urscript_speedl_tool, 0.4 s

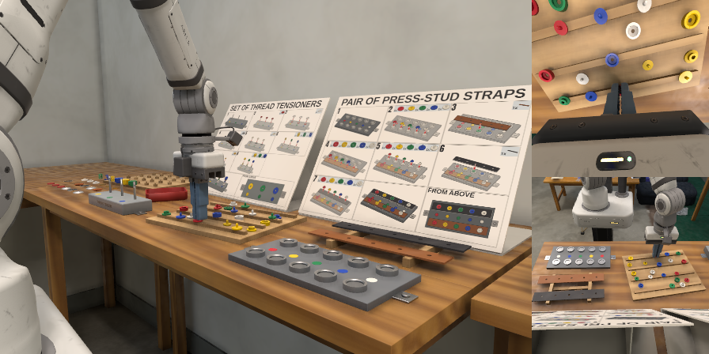R -133 179 810, 0 100 0, 68 0 -73, 3. Camera 212, 0 13 99, 100 2 0

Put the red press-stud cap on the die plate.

speedl(in_tool([-0.002, 0.003, -0.029, 0.00, 0.00, 0.00]), a=5)
rq_move(255)
